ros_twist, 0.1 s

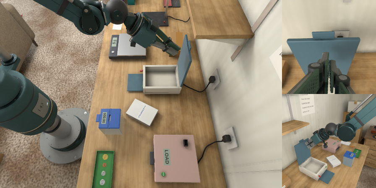R 904 141 1034, 77 -2 -64, -4 -100 -2, 1. Camera 775 -386 1581, -3 48 -88, 100 1 -3

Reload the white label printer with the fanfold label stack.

twist: {linear: {x: -0.168, y: -0.109, z: -0.078}, angular: {x: 0.17, y: 0.65, z: -0.31}}
gripper: {position: 0.037}
